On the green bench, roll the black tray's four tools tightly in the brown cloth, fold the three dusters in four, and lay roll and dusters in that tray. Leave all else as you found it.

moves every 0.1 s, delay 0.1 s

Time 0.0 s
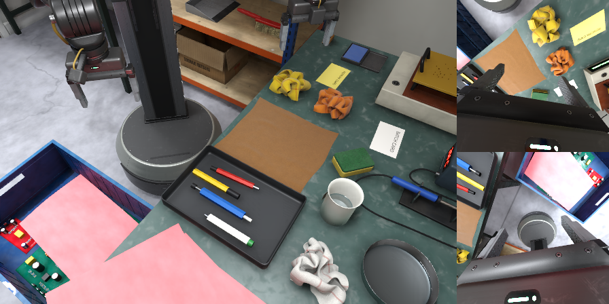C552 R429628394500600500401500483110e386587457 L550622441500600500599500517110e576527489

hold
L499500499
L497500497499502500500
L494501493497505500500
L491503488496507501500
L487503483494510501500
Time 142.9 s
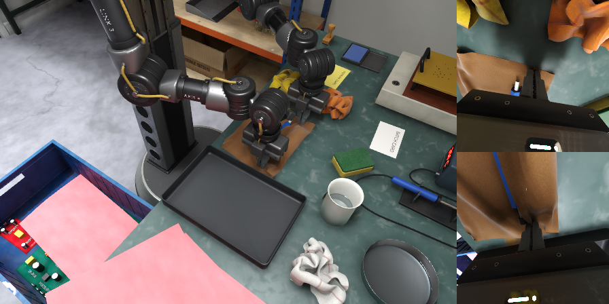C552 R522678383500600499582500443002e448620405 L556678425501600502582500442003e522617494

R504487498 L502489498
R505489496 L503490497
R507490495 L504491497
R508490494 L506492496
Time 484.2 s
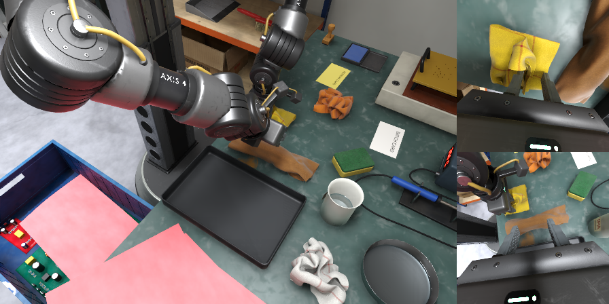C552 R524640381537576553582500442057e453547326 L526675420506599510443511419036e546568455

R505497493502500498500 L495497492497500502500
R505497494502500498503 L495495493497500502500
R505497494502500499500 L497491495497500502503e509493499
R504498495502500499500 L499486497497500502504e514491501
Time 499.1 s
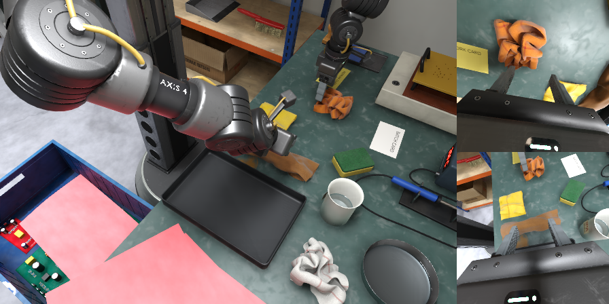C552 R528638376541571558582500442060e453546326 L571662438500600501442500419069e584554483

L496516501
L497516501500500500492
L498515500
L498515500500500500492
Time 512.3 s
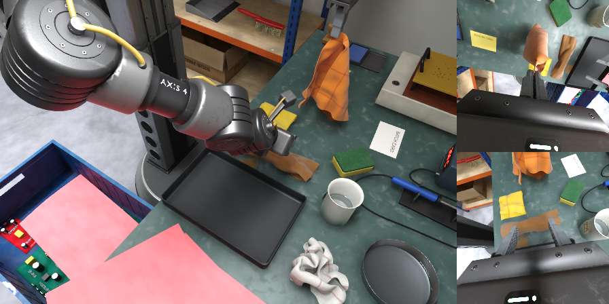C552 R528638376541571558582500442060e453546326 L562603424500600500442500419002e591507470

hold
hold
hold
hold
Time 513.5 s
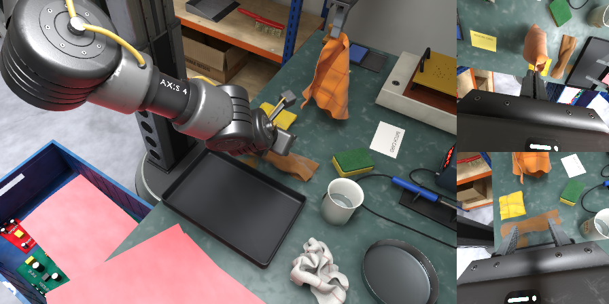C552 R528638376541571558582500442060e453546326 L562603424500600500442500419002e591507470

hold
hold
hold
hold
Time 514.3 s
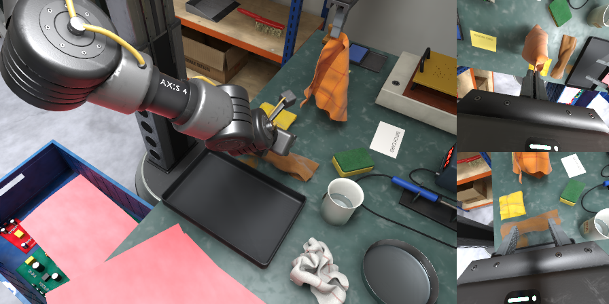C552 R528638376541571558582500442060e453546326 L562603424500600500442500419002e591507470

hold
hold
hold
hold
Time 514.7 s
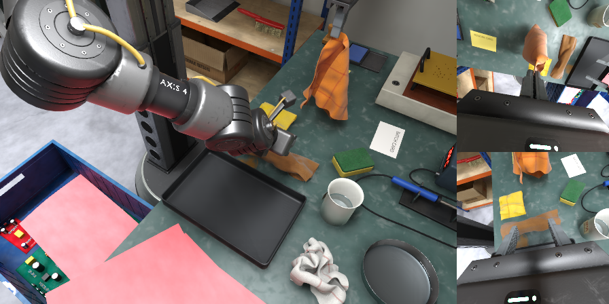C552 R528638376541571558582500442060e453546326 L562603424500600500442500419002e591507470

hold
hold
hold
hold
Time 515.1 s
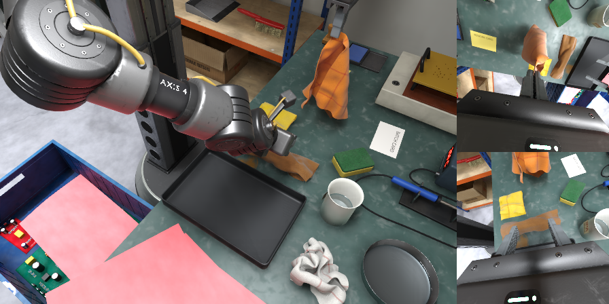C552 R528638376541571558582500442060e453546326 L562603424500600500442500419002e591507470

hold
hold
hold
hold
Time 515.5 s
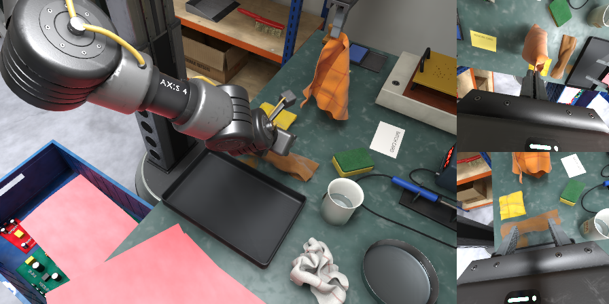C552 R528638376541571558582500442060e453546326 L562603424500600500442500419002e591507470

hold
hold
hold
hold
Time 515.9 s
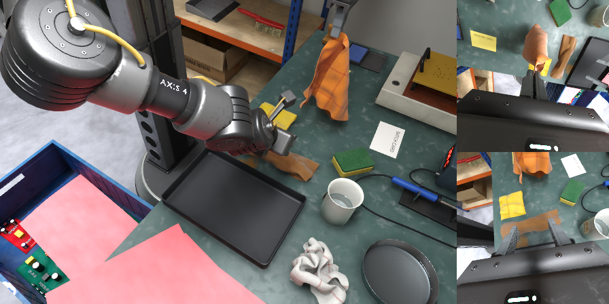C552 R528638376541571558582500442060e453546326 L562603424500600500442500419002e591507470

hold
hold
hold
hold
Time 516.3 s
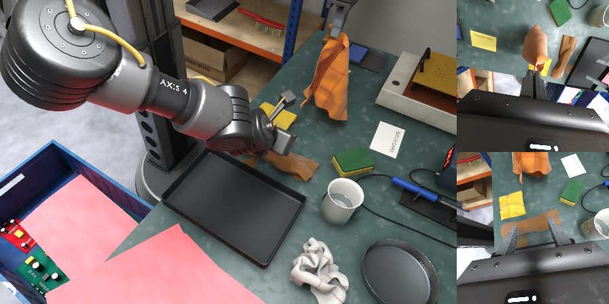C552 R528638376541571558582500442060e453546326 L562603424500600500442500419002e591507470

hold
hold
hold
hold
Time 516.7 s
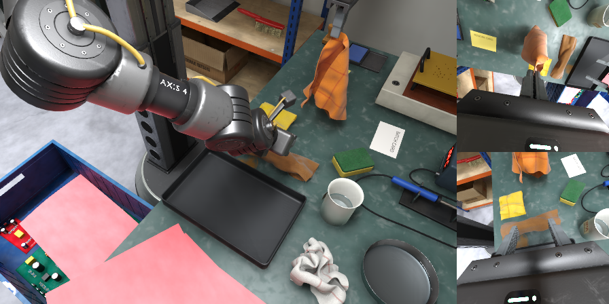C552 R528638376541571558582500442060e453546326 L562603424500600500442500419002e591507470

hold
hold
hold
hold
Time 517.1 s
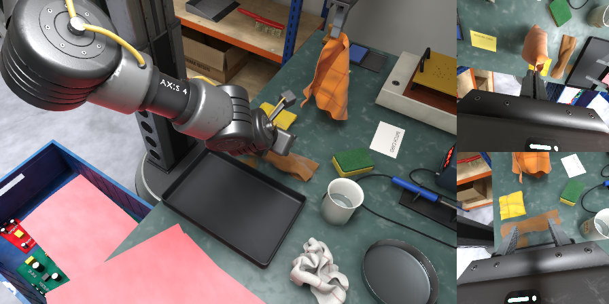C552 R528638376541571558582500442060e453546326 L562603424500600500442500419002e591507470

hold
hold
hold
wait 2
R506502512502500499496
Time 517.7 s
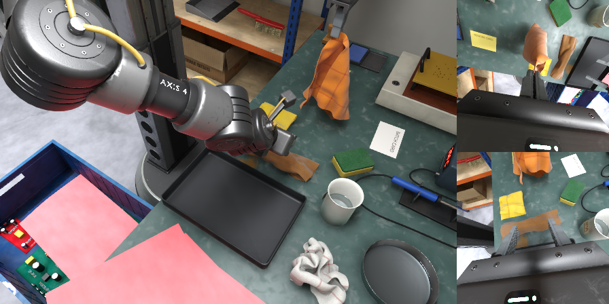C552 R528638376541571558582500442060e453546326 L562603424500600500442500419002e591507470

R512504524504500497492
R514505528505500497500
R513505527505500497492 L500500501
R512505526505500497496
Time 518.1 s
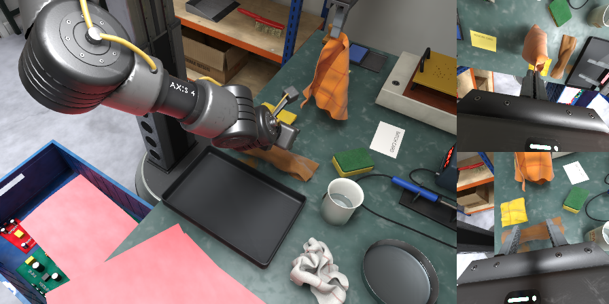C552 R533640385543566562582500443051e457553331 L562603424500600500442500419002e591507470

R512505524505501496492
R512504523504501496500
R511505522504500497497e510512511
R511505521505500497500e510512511
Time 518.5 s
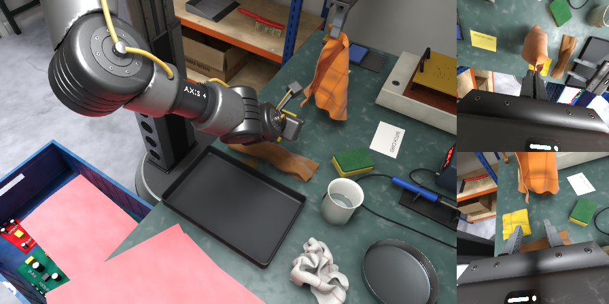C552 R538642395546559566582500442040e460559336 L562603424500600500442500419002e591507470

R511505520505500497495
R510505519504500497500
R509504517504500496496
R509504516505500496500
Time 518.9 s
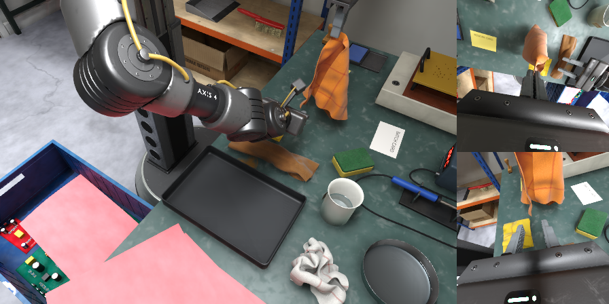C552 R543644403549553570582500443031e464565341 L562603424500600500442500419002e591507470

R509505514505500497500
R509505514
R508506512
R507506511
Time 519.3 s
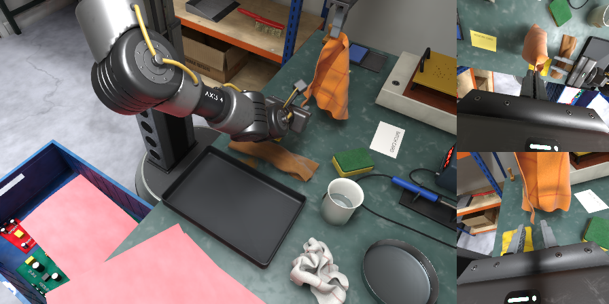C552 R547646410550547573582500443032e467569347 L562603424500600500442500419002e591507470

R507506510
R506506510
R506506509
R505506509
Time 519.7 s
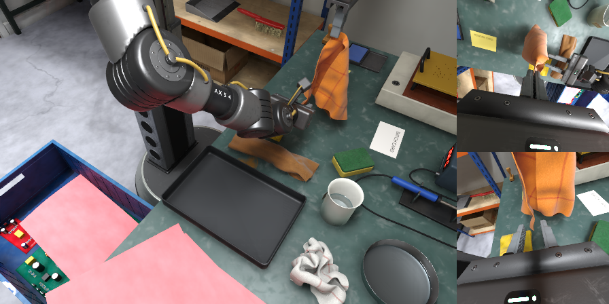C552 R550649414550547572582500443032e470571351 L562603424500600500442500419002e591507470

R505506507
hold
R501501501
hold
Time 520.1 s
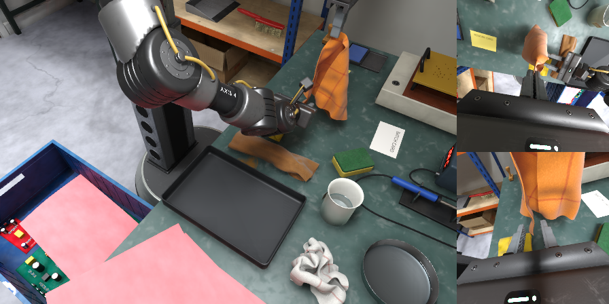C552 R552651416550547572582500443032e472573353 L562603424500600500442500419002e591507470

R499500500500500500492
hold
R500500500500500500493
hold
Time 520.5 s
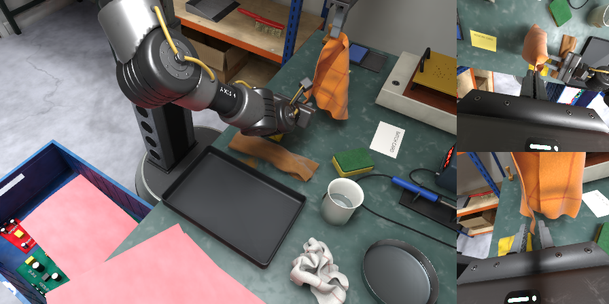C552 R552651416550547572582500443021e471573353 L562603424500600500442500419002e591507470

R500500500500500500492
hold
R500500500500500500497
hold
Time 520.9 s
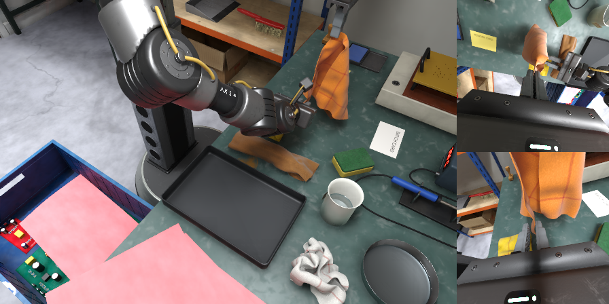C552 R552651416550547572582500443010e472573353 L562603424500600500442500419002e591507470

hold
hold
R500499500500500500496
hold
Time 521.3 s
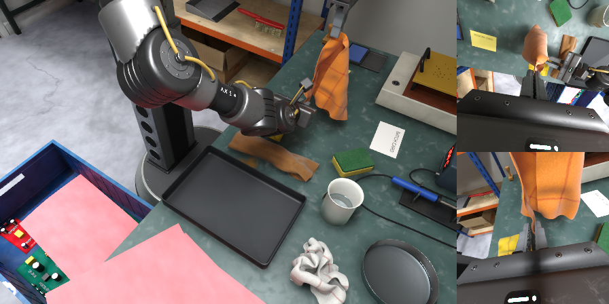C552 R552651416550547572582500443010e472573353 L562603424500600500442500419002e591507470

R500500500500501500497
hold
hold
hold
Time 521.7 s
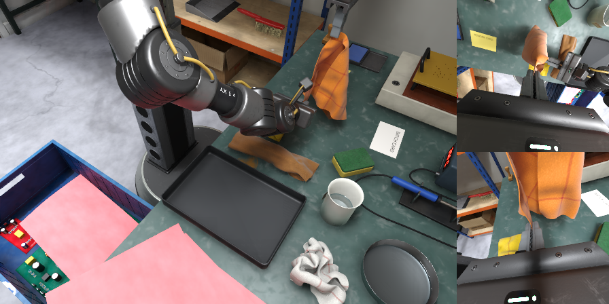C552 R552651416551547572581500442002e471573353 L562603424500600500442500419002e591507470

hold
hold
hold
hold
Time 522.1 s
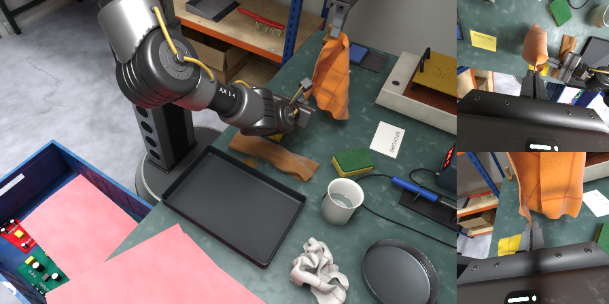C552 R552651416551547572581500442002e471573353 L562603424500600500442500419002e591507470

hold
hold
hold
hold
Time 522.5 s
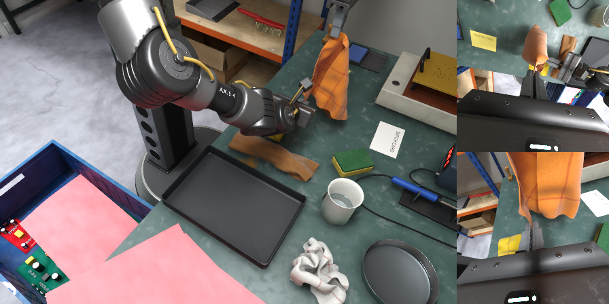C552 R552651416551547572581500442002e471573353 L562603424500600500442500419002e591507470

hold
hold
hold
hold
R499493499497500502500 L503500506500495502500
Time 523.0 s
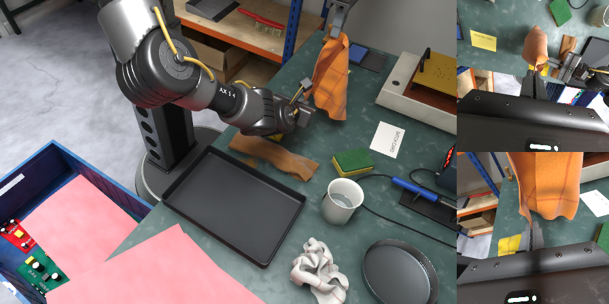C552 R552651416551547572581500442002e471573353 L562603424500600500442500419002e591507470

R499487498494500503500 L507500511501489503500
R499484498493499504500 L508500514501487504500
R499485499494499505500e507482487 L508500513501487504500
R499486498494500505500e507482488 L507499513501487504500
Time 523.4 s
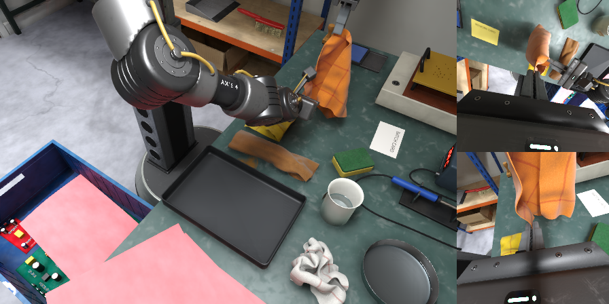C552 R551645415548556568582500442002e472566347 L566603429494600501457499410002e595508477

R499486499494500505500 L507500512501487504500
R499486499494500504500 L506500512501487504500
R499485498493500504500 L507500512501487504500
R499486499493500505500 L507500512501487504500
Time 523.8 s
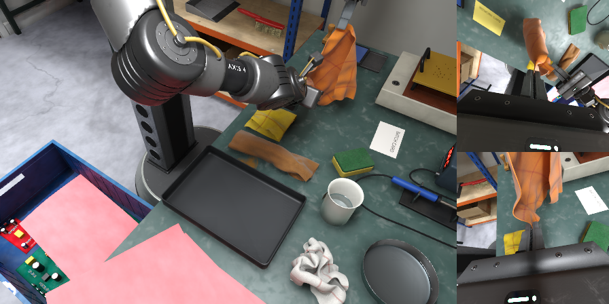C552 R551639414544565562581500442002e475560343 L569603434488599501475498403002e598510485

R499487499494500505500 L507500511501486505500
R499487499494499505500 L506500511501486505500
R499487499494499505500 L506500510501487504500
R499488499493500505500 L506500510501488504500
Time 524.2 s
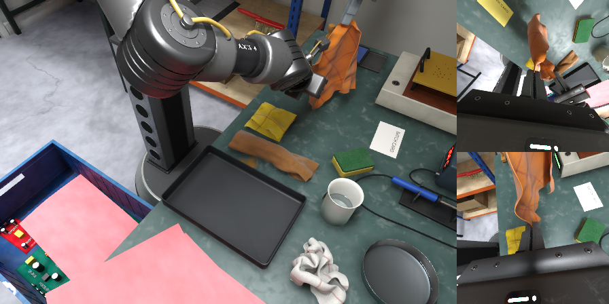C552 R551634414539573556582500442002e478555342 L571603438482598500493498400002e600511491

R499488499493500504500 L506499510500487504500
R499489500494500504500 L505499509500487504500
R499489499494500505500 L505500509501487504500
R500489499493500505500 L505501509500487504500
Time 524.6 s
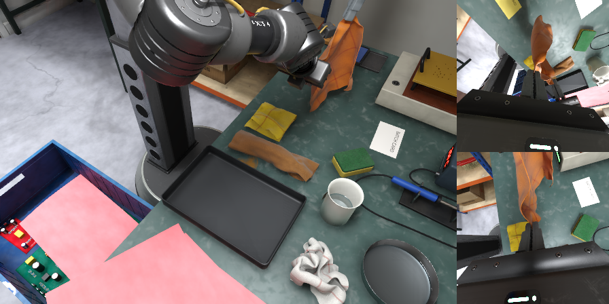C552 R550629414534580549582500442002e483549341 L574603442477597497512499401002e602513499

R499490499493500504500 L505501508499487503500e502502521
R499490500493500504500 L505501508498487503500e502502523
R499490499494500505500 L504501508497487503500
R499491500494500505500 L503502508497487504500
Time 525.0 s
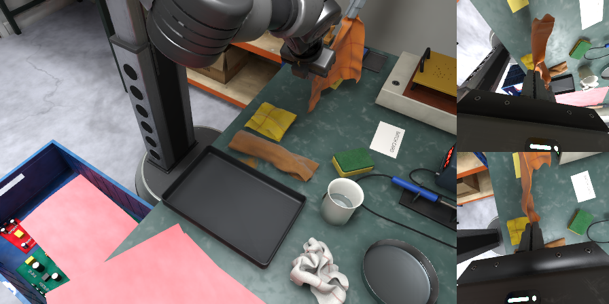C552 R550624413528588540582500442002e491542343 L576603446473596489534498406002e603515511

R500490500493500505500e518483508 L504502508498487504500
R500490500493499505500e519483510 L503504508498487504500
R500491500493500505500e518483510 L503503507498487503500
R499491500494500504500 L502504508497487503500
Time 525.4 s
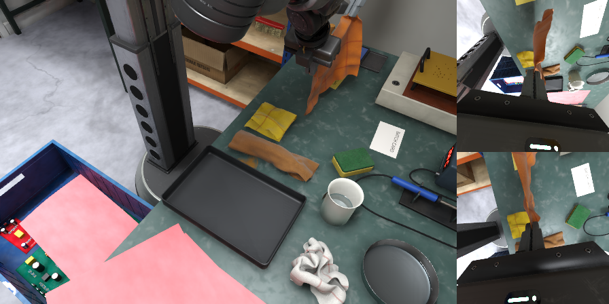C552 R550620413521593531582500442002e498535346 L578605449471593480552498414002e603518520

R499491500494500504500 L502504508497487503500
R499492501493500505500 L502504507498487504500
R500492501493500505500 L502505507498487504500
R501492500493500505500 L502505507498487504500
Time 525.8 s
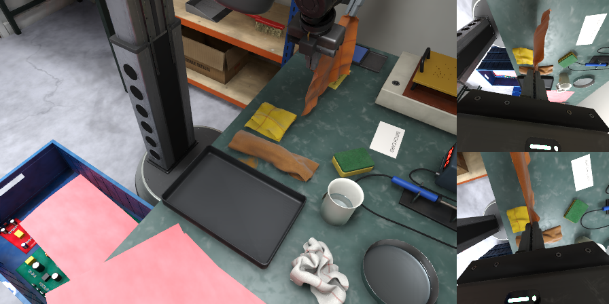C552 R549617413516596523582500442002e503531350 L578606452470591472565498424002e602521528

R501492500493500505500 L502506508498487503500
R499493501493500505500 L502506507498487503500
R499494501493500504500 L501505506498488503500
R499496500 L501503505499492502500
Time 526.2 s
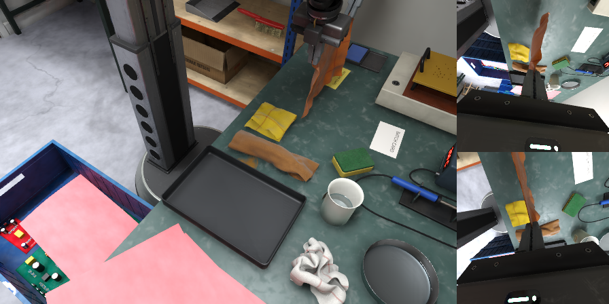C552 R550613414509599512582500442002e512525358 L579609455472588463580500440002e599525538

hold
L500500500
R499500498
hold
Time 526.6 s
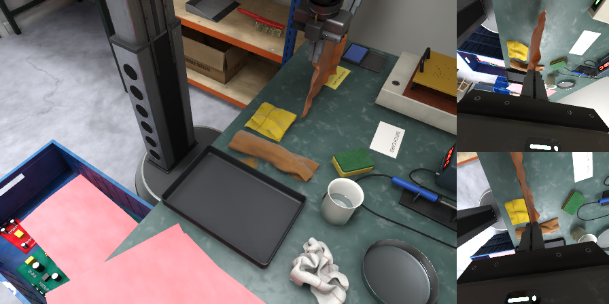C552 R550613414508599511582500442002e512524359 L579609455472588462582501442002e599525540

hold
hold
hold
hold
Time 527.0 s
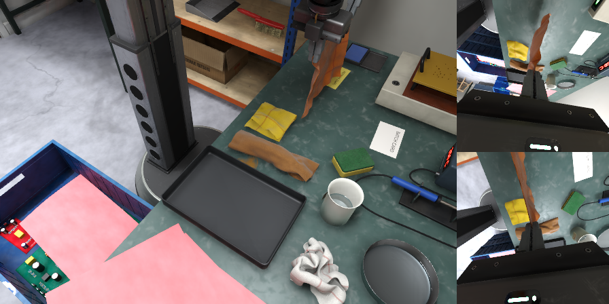C552 R550613414508599511582500442002e512524359 L579609456472588462582501442002e599525540

hold
hold
hold
hold
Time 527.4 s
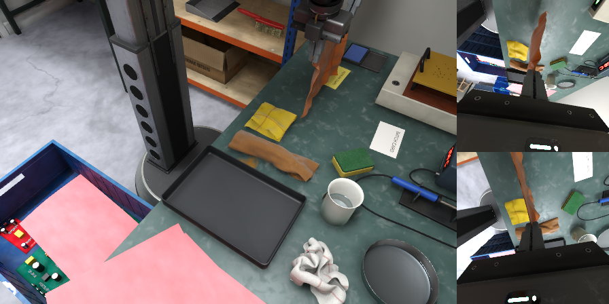C552 R550613414508599511582500442002e512524359 L579609455472588462582501442002e599525540

hold
hold
hold
hold
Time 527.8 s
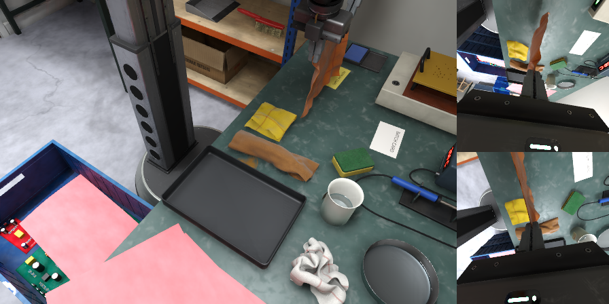C552 R550613414508599511582500442002e512524359 L579609455472588462582501442002e599525540

hold
hold
hold
hold
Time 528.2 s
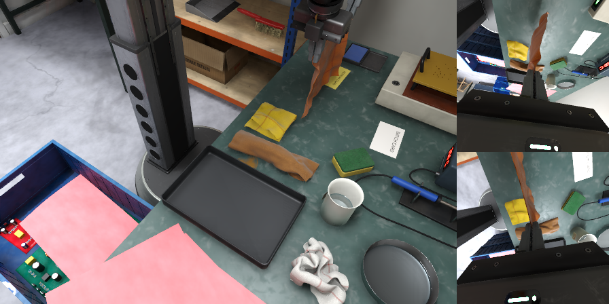C552 R550613414508599511582500442002e512524359 L579609456472588462582501442002e599525540

R499501499 L500501501
R497505498 L498505499500500499500
R495508496499500499500 L496510498500500498500
R495510495 L496512498501500497500
R496512496499500499500 L497513498501500497500
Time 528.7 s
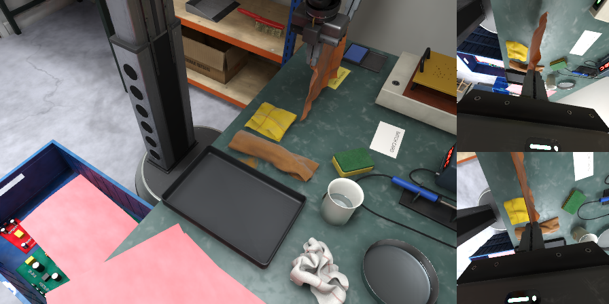C552 R549615413509599510582499442002e512525358 L578612455473588461582499442002e599527539

R497513497499500499500 L498514498501500497500
R498513497499500498500 L500515499501501497500e501504492
R501514497498500498500 L502515499501501496500
R503516496498500497500 L504515498501500496500
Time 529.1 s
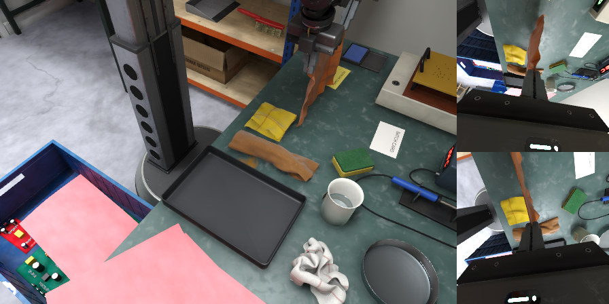C552 R548621412511599509582496442002e510530359 L578619454477590462581496442002e599530536

R505516495498500497500 L506516497501500495500
R506516494498500497500 L507517496500500495500
R507516493498500496500 L509516495500500495500
R509516493498500496500e497507500 L511516494500500495500
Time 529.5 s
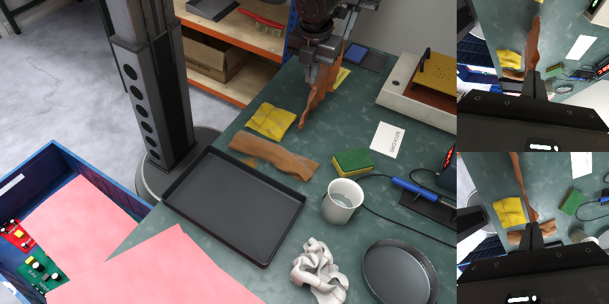C552 R551627410514599506581492443002e510533359 L580625452482591462581492442002e598533534

R512516491499500496500e498505500 L513515492500499494500
R513516490499500495500e497508500 L514515492501499494500
R514515489498500495500 L515516491501500494500
R514515488498500495500 L515515490500500494500
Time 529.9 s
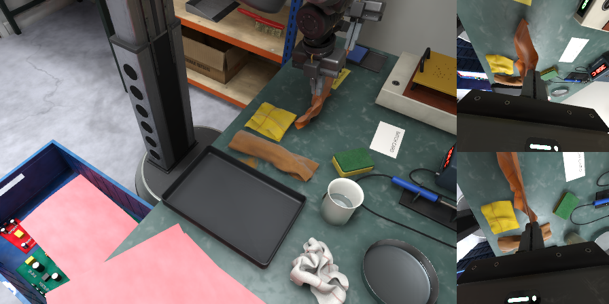C552 R556634407520598504581486443002e509536360 L585631448489592461581486443002e598537530

R514514488498500496500 L515514491500500495500
R513514489499500496500 L515513491500500495500
R513513490499500496500 L514514492500500495500
R512513490499500496500 L513513493500500496500
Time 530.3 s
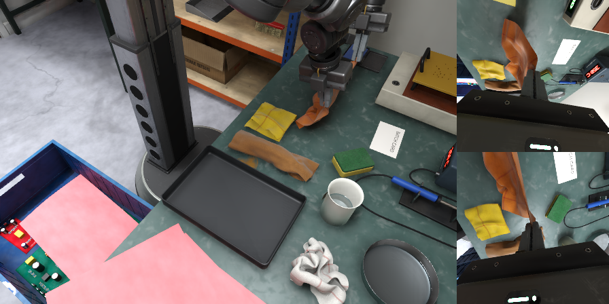C552 R562640402526596502580480443002e508541361 L592638443495592460580480443002e597541524

R511512491499499496500 L513512493500499496500
R510512491499499497500 L512512493499499496500
R510512491499500497500 L511512493499500496500
R510512491499500496500 L511512494500500496500
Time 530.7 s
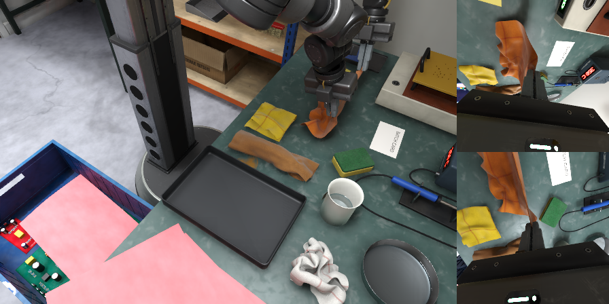C552 R567646398530595501579475444002e508544363 L596643440500591459579475444002e596545521

R510511491499500496500 L512511494500500496500
R509511492499500497500 L511511494500500496500
R509511492498500497500 L511511494500500497500
R508509492498500497500 L510509495500500497500
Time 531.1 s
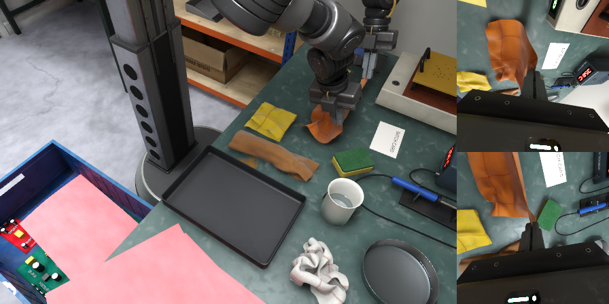C552 R572650396535594500578471445002e507548365 L601648437503591458578472444002e594548517

R505505494 L507505497
R502502497500500499500 L503502499500500498500
hold
L500500501
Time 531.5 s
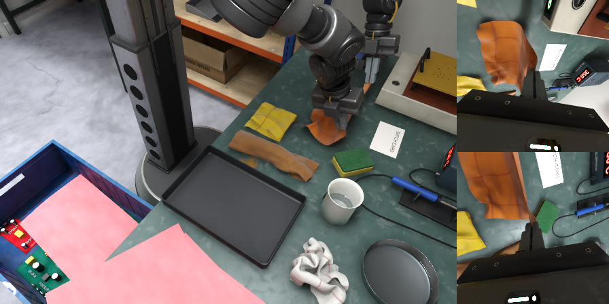C552 R573652395536593500578470445002e507549366 L602649436505590458578470445002e594549516

hold
R499500498
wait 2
R500493498499500499500 L502493501500500499500
R502486498e502489494 L503486500e505489503
